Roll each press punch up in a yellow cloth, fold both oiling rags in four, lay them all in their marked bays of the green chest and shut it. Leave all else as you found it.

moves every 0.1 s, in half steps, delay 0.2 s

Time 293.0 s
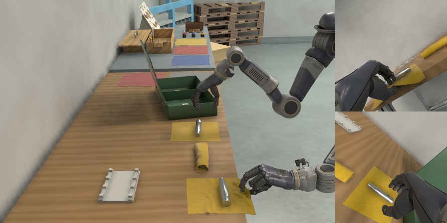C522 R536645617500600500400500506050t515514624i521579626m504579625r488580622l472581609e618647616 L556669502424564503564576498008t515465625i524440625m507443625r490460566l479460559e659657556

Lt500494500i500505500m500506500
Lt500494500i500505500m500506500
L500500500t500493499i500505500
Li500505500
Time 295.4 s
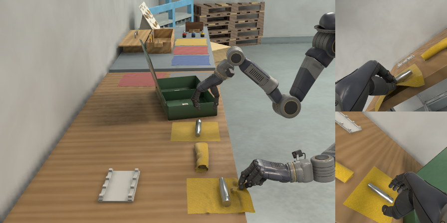C522 R536645617500600500400500506050t515514624i521579626m504579625r488580622l472581609e618647616 L553664502431573503573569497000t514457625i523449626m507450626r490457556l478458551e660659549

L480482501499498476500
L478482500499498476500
L477486502499498476500
L476488501499498476500
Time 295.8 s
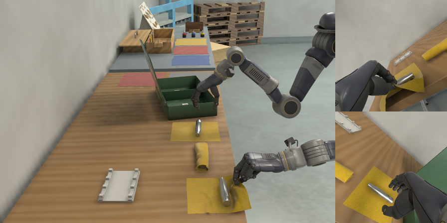C522 R536645617500600500400500506050t515514624i521579626m504579625r488580622l472581609e618647616 L549660502445583502583555497000t514457625i523449626m507450626r490457556l478458551e659662532

L476490501499498476500
L477494502501498474500
L479496503501500474500e451472405
L479498503499500476500m497520488e447466417
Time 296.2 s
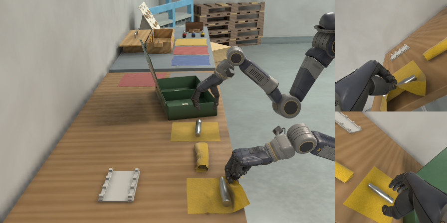C522 R536645617500600500400500506050t515514624i521579626m504579625r488580622l472581609e618647616 L544658502462592501592538498000t514457625i523449626m507450627r490457556l478458551e651660508

L479500503499500476500
L480502501501500474500
L482504502501500474500
L482504502498500474500
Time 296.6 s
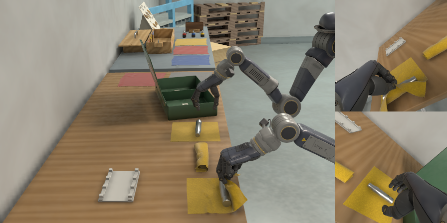C522 R536645617500600500400500506050t515514624i521579626m504579625r488580622l472581609e618647616 L539659502481598500598519498000t514456625i523449626m506450627r490457556l478458551e640652493

L483504503498500474500
L484504502499500476500
L484506502499500476500
L484504502499500476500
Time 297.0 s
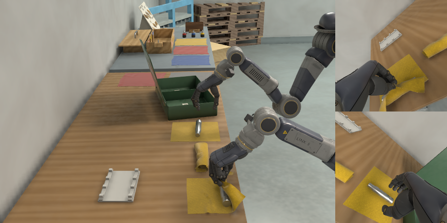C522 R536645617500600500400500506050t515514624i521579626m504579625r488580622l472581609e618647616 L536660503501600500600499498000t514456625i523449626m506450627r490457556l478458551e627644487

L484504502501500474500
L484504502499500476500
L486502503498500477500
L487500501499500480500
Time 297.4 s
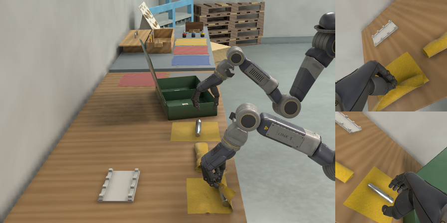C522 R536645617500600500400500506050t515514624i521579626m504579625r488580622l472581609e618647616 L533662503520598500598480498000t514456625i523449626m506449627r490457556l478458551e616636485

L489500502499500483500
L492500502498500484500
L494500501499500487500
L496500502500500493500
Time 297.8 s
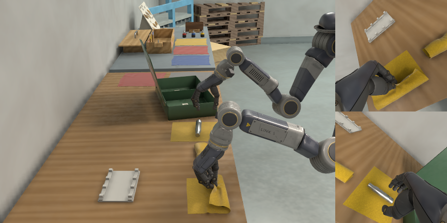C522 R536645617500600500400500506050t515514624i521579626m504579625r488580622l472581609e618647616 L530662503535594500594465498000t514456625i523449626m506449627r490457556l478458551e608630486

L499498502501500496500
hold
L502498501
hold
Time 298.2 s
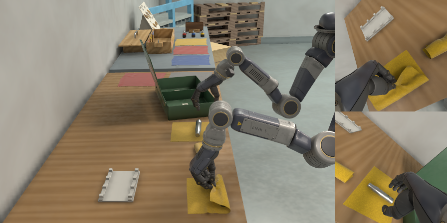C522 R536645617500600500400500506050t515514624i521579626m504579625r488580622l472581609e618647616 L529663503540591500591460498000t514456625i523449626m506449627r490457556l478458551e605627487

hold
hold
hold
L501496503499500504500t505468484i496515493m498518489
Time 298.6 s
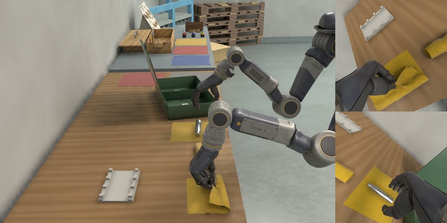C522 R536645617500600500400500506050t515514624i521579626m504579625r488580622l472581609e618647616 L529663503540592500591460498000t514456625i523449626m506449627r490457556l478458551e605627487

L499494502499500509500t503489495i500500499m500501496r500501502l501501502
L499494502499500512500t501520501i501476502m500481500r500502506l501502506
L499494502501498513500t500531501i498467501m500470500
L500494500499498512500t500533501i498470499m500474499r500501504
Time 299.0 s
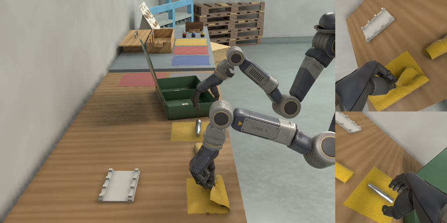C522 R536645617500600500400500506050t515514624i521579626m504579625r488580622l472581609e618647616 L528662503536593499593464498000t515455624i526448626m506447627r490458557l478459552e607629487

L501494503499498512500t499522499i498485498m500483498r500500502l500500502e513506492
L501496503499500512500t500510499i499496499r500500502l500500502
L500496500501500510500m500497500r500500502
Lt500501500r500500502l500500502
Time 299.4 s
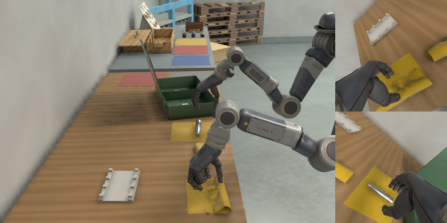C522 R536645617500600500400500506050t515514624i521579626m504579625r488580622l472581609e618647616 L528661503528596500596472500058t515489625i524415626m507417625r490459563l479460557e610631485

L502496501501500503500
Lr500501501
Lr500501501
Lt500497500i500504500m500504500
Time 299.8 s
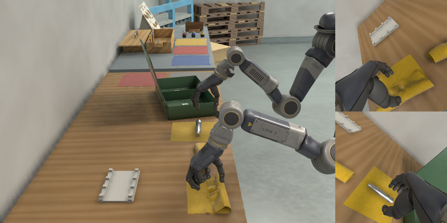C522 R536645617500600500400500506050t515514624i521579626m504579625r488580622l472581609e618647616 L527661503524597500597476499061t515491625i524416626m507415625r490459565l478461559e611632485

L506498502499498504500t500489500i500511500m500512500
L511498502499496509500i500512500m500512500
L516498501499496512500t500491500i500505500m500506500
L520498499499496512500t500496500i500503500m500503500
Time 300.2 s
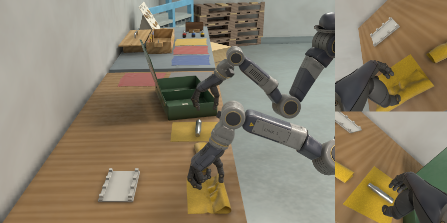C522 R536645617500600500400500506050t515514624i521579626m504579625r488580622l472581609e618647616 L528661503521598500598479501043t515483625i524425626m507425626r490460566l478461560e613634485

L524500497499494512500t500500499i500502499m500502499
L527500496499494512500t500494499i500505499m500505499r500500499l501500499
L526500498499496512500t500499500i500501500m499500500r500500501l501500500
L523500498499496512500m500499500r500500501
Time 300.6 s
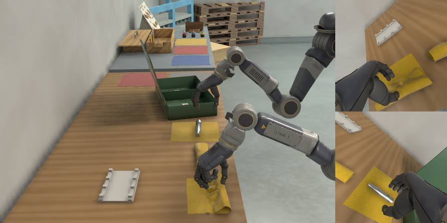C522 R536645617500600500400500506050t515514624i521579626m504579625r488580622l472581609e618647616 L532661502512599501599488505034t515479624i524429625m506429625r490460566l479461559e621640485

L520500499499496509500i500498500
L516498501498496506500i500499500m500499500
L512498501499498504500
L509500501
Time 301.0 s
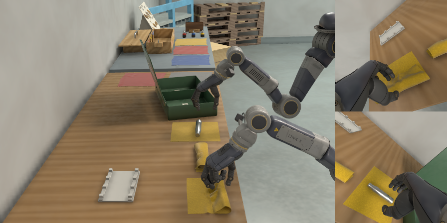C522 R536645617500600500400500506050t515514624i521579626m504579625r488580622l472581609e618647616 L536661501504600500600496508035t515478625i524428625m506428625r490460566l479461560e627644487

hold
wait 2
L502500501
L503504499
L504506501501498503500
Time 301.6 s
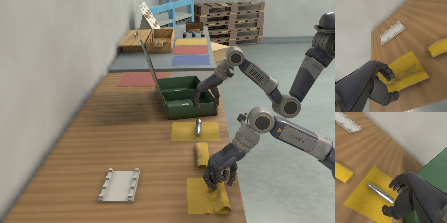C522 R536645617500600500400500506050t515514624i521579626m504579625r488580622l472581609e618647616 L537662501504600500600496508035t515478625i524428625m506428625r490460566l479461560e628645487

L503508502
L503510502499500502500
L503514502499500502500
L503514502501500503500
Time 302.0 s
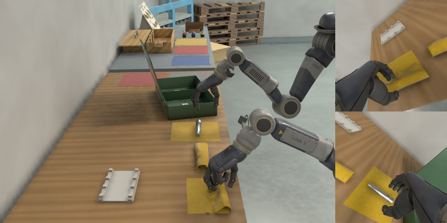C522 R536645617500600500400500506050t515514624i521579626m504579625r488580622l472581609e618647616 L537663501503600500600497509035t515478625i524428625m506428625r490460566l479461560e630647488

L502512501
L502510501499500502500
L503510502499500502500
L503508502
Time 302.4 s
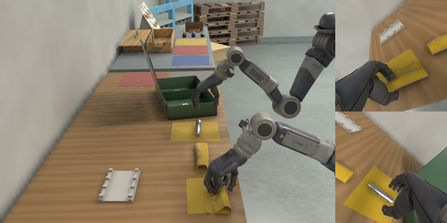C522 R536645617500600500400500506050t515514624i521579626m504579625r488580622l472581609e618647616 L537667501501600500600499509035t515478625i524428625m506428625r490460566l479461560e632648490

L502506501499500502500
L502504501
L502502501
hold
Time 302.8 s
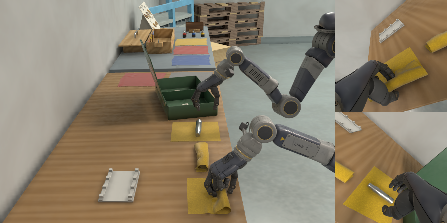C522 R536645617500600500400500506050t515514624i521579626m504579625r488580622l472581609e618647616 L537669501500600500600500509035t515478625i524428625m506428625r490460566l479461560e633649491

L503500502
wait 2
Lt500496500i500503500m500503500
Lt500494500i500505500m500504500
Lt500494500m500504500
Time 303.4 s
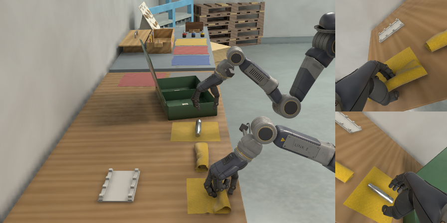C522 R536645617500600500400500506050t515514624i521579626m504579625r488580622l472581609e618647616 L537669501500600500600500509035t515478625i524428625m506428625r490460566l479461560e633650491

Lt500495500i500505500m500505500
Lt500495500i500505500
Lt500494500i500506500m500505500
Lt500498500i500507500m500506500
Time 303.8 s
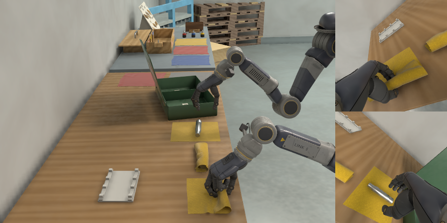C522 R536645617500600500400500506050t515514624i521579626m504579625r488580622l472581609e618647616 L537669501500600500600500509026t515473625i524433626m506432626r490460566l479461560e633650491

Lt500496499i499503499m500502499
Lt501482495i498509497m500508497r500500499l500500499
Lt503469490i498515495m499513495r500500497l500500497
Lt504460483i497520493m499518492
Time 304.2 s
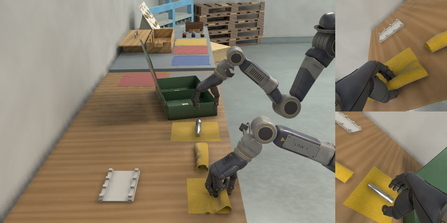C522 R536645617500600500400500506050t515514624i521579626m504579625r488580622l472581609e618647616 L537669501500600500600500509025t515473625i524434626m506433626r490460566l479461559e633650491

Lr500500497l501500497
Li497520493r500500497
Lt504463484r500500497l500500498
Lr500500497l500500498
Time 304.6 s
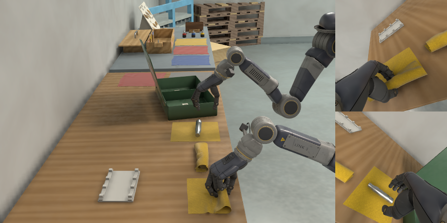C522 R536645617500600500400500506050t515514624i521579626m504579625r488580622l472581609e618647616 L537669501500600500600500509022t515471625i524434626m506433625r490460562l479460556e633650491

Lr500500497l500500498
Ll500499498
Lr500499498l500499498
Ll500499498
Lr500499498
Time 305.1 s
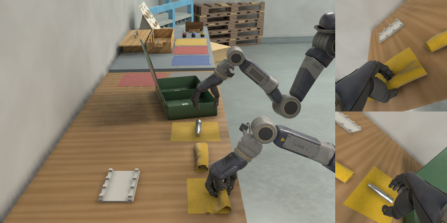C522 R536645617500600500400500506050t515514624i521579626m504579625r488580622l472581609e618647616 L537669501500600500600500509022t515471625i524434626m506433625r490460558l479459552e633650491

Lr499499499l500499499
hold
Lr500498499
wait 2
L502500501
L502498501501500498500
L502494501501500496500
L502492501499500494500
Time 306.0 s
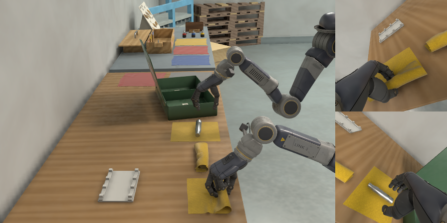C522 R536645617500600500400500506050t515514624i521579626m504579625r488580622l472581609e618647616 L537669501501600500600499509022t515471625i524434626m506433625r490457556l478458551e633649491

L500488500500500493500
L500484500502500494500
L502484501502500494500
L501486503499500494500
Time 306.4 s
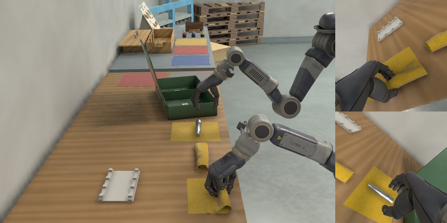C522 R536645616500600500400500506050t515514624i521579626m504579625r488580622l472581609e618647616 L537668501506600501599494509022t515471625i524434626m506433625r490457556l478458551e630647489

L501486503499500494500
L502486501
L502490501501500498500
hold
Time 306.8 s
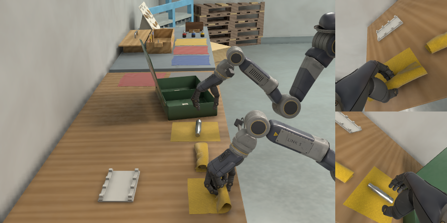C522 R536645617500600500400500506050t515514624i521579626m504579625r488580622l472581609e618647616 L537666501510599501599490509022t515471625i524434626m506433625r490457556l478458551e627645488

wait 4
L503494502
hold
hold
L501494503499500497500e491488492
L501494503501500491500
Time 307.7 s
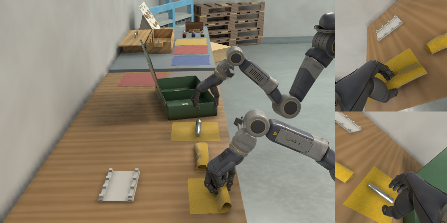C522 R536645617500600500400500506050t515514624i521579626m504579625r488580622l472581609e618647616 L537666501510599501599490509022t515471625i524434626m506433625r490457556l478458551e627645488

L499492502502502487500
L499490502501502484500
L499488502501500481500
L499488502502500479500
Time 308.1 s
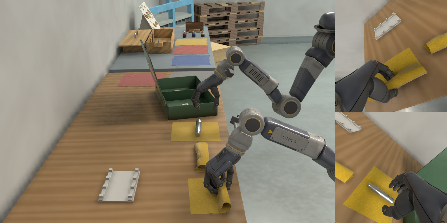C522 R536645616500600500400500506050t515514624i521579626m504579625r488580622l472581609e618647616 L537665501520598502598480508022t515471625i524434626m506433625r490457556l478458551e622641485

L497488501500500478500
L499488502500502478500
L498488503502502479500
L498490503502500482500
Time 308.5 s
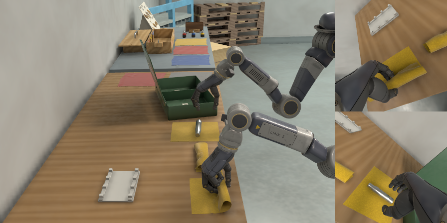C522 R536645617500600500400500506050t515514624i521579626m504579625r488580622l472581609e618647616 L537663501536593502593464507022t515471625i524434626m506433625r490457556l478458551e614634485

L499492502501500484500
L500492500500500486500
L499490502501500488500
L501492503499500490500
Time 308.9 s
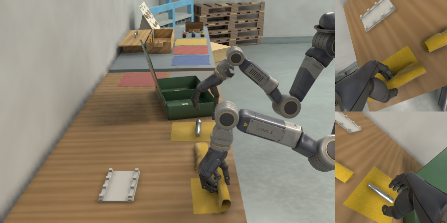C522 R536645617500600500400500506050t515514624i521579626m504579625r488580622l472581609e618647616 L536662501548587504587451506022t515471625i524434626m506433625r490457556l478458551e608629486

L501494503500502493500
L502494501
L502494501501500498500
hold
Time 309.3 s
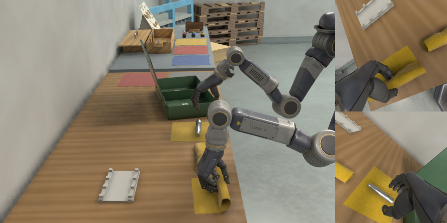C522 R536645617500600500400500506050t515514624i521579626m504579625r488580622l472581609e618647616 L536662501552585503585448505022t515471625i524434626m506433625r490457556l478458551e605626487

hold
L501496503
L499498502
L496500502
L493500503
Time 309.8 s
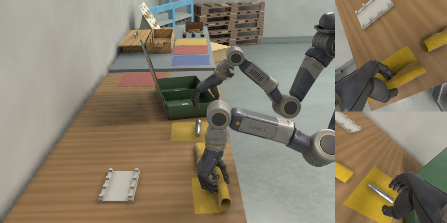C522 R536645617500600500400500506050t515514624i521579626m504579625r488580622l472581609e618647616 L536662501553585504585447505022t515471625i524434626m506433625r490457556l478458551e604626487

L492502502
L492504502
L491504503
L489502502
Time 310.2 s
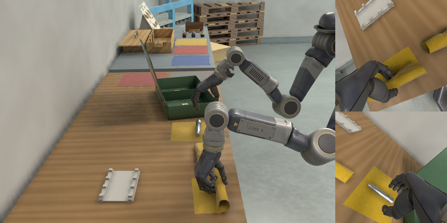C522 R536645617500600500400500506050t515514624i521579626m504579625r488580622l472581609e618647616 L534663501553585504585447505022t515471625i524434626m506433625r490457556l478458551e603625488

L492502502
L494500501
L494500501
L496500502
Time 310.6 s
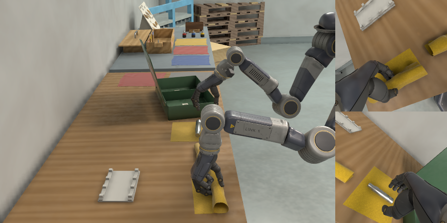C522 R536645617500600500400500506050t515514624i521579626m504579625r488580622l472581609e618647616 L531665501553585504585447505022t515471625i524434626m506433625r490457556l478458551e602625489

L498498503
L499498502
hold
hold
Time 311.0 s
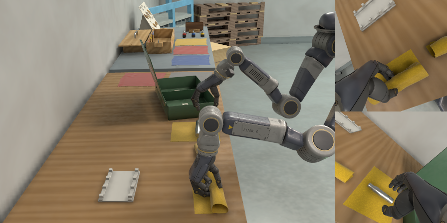C522 R536645617500600500400500506050t515514624i521579626m504579625r488580622l472581609e618647616 L530666501553585504585447505022t515471625i524434626m506433625r490457556l478458551e601624490

hold
L505494503499500502500
L508494503
L511496502499500502500
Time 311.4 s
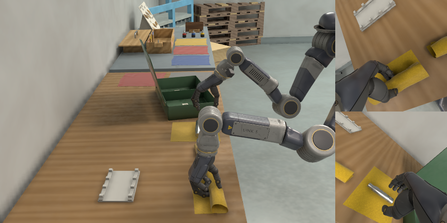C522 R536645617500600500400500506050t515514624i521579626m504579625r488580622l472581609e618647616 L530666501552585504585448505022t515471625i524434626m506433625r490457556l478458551e601624489

L513496502499500504500
L516496501499500504500
L519496501499500504500
L519496501500500507500
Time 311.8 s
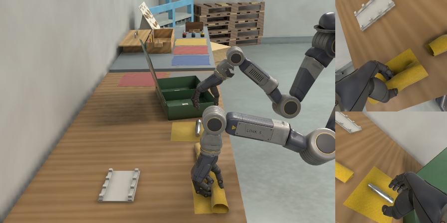C522 R536645617500600500400500506050t515514624i521579626m504579625r488580622l472581609e618647616 L533666501550586503586450506022t515471625i524434626m506433625r490457556l478458551e604627488

L521496502501500510500e526518486
L519496503499500512500e528518487
L518496502498500511500
L516496501499500509500
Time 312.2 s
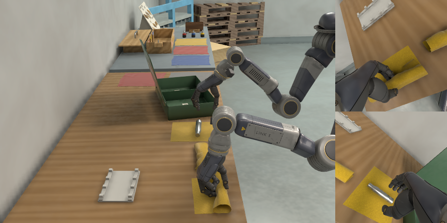C522 R536645616501600500400501506050t515514624i521579626m504579625r488580622l472581609e618647616 L536667501544590503590456506022t515471625i524434626m506433625r490457556l478458551e610632486

L516496501500500507500
L513496502500500507500
L511496502500500507500
L508496503499500504500
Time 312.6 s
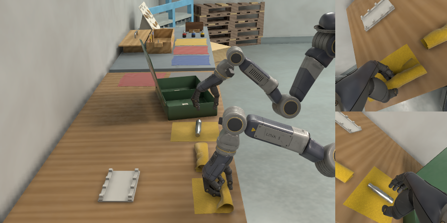C522 R536645617500600500400500506050t515514624i521579626m504579625r488580622l472581609e618647616 L539667501538592503592462506022t515471625i524434626m506433625r490457556l478458551e615635485

L506496502
L504494501499500502500
hold
hold
